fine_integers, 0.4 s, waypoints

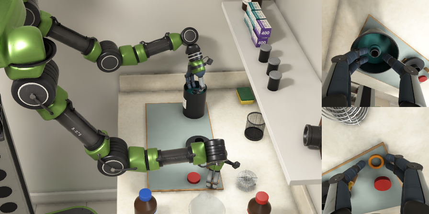R 649 -289 25, 0 0 -100, -62 -79 0, 46, tips 0 -32 145, 12 31 147, -12 31 146. L 726 115 148, 0 0 -100, 21 -98 0, 31, tips 0 24 145, 12 -24 147, -12 -23 146. Base. Camera 104 -1242 1304, 25 72 -65, 95 -32 1
64941,-28938,2548,-29660,10280,4,4596,0,-3204,14544,1152,3100,14687,-1152,3106,14630,72580,11532,14752,31241,3260,-12,3129,0,2449,14520,1151,-2432,14653,-1152,-2349,14644,0,0,0

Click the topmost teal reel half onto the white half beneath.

64922,-28973,2294,-29677,10294,8,4676,0,-3230,14582,1152,3088,14680,-1152,3118,14660,72717,11509,14255,31252,3260,-18,2286,0,2062,14520,1151,-1936,14654,-1151,-1873,14645,-3,-1,-1
